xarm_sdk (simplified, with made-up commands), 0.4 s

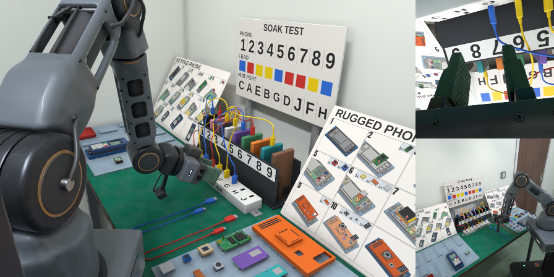R 473 -213 899, 44 -77 -46, 88 47 5, 38. Base. Camera -269 -231 1307, 92 3 -39, 3 -100 0
arm.set_servo_cartesian([473.5, -212.8, 899.2, 174.2, 62.5, 113.2])
arm.set_gripper_position(343)
base.move(0.0, 0.0, 0.0)

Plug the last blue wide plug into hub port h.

arm.set_servo_cartesian([475.0, -214.3, 878.8, 179.1, 65.5, 122.6])
